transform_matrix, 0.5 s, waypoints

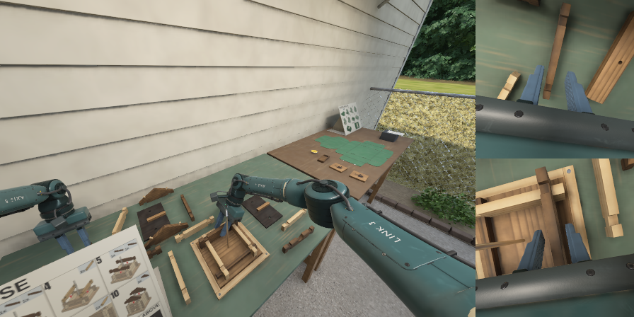R 527 9 53, -26 43 -86, 86 50 -1, 32. L 492 475 87, -23 -13 -97, -49 87 0, 32. Base. Head -7 30. Camera 119 -11 601, 86 -10 -49, -12 -99 0
right matrix: -0.430 0.864 -0.263 0.527 0.747 0.504 0.434 0.009 0.507 -0.010 -0.862 0.053; gripper: 0.032
left matrix: -0.841 -0.490 -0.227 0.492 -0.474 0.871 -0.125 0.475 0.259 0.002 -0.966 0.087; gripper: 0.032
base: 0.000 0.000 0.000
head: -0.119 0.518

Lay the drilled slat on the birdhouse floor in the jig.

right matrix: -0.430 0.864 -0.263 0.527 0.747 0.504 0.433 0.009 0.507 -0.010 -0.862 0.068
left matrix: -0.841 -0.490 -0.227 0.495 -0.474 0.872 -0.125 0.476 0.259 0.003 -0.966 0.063
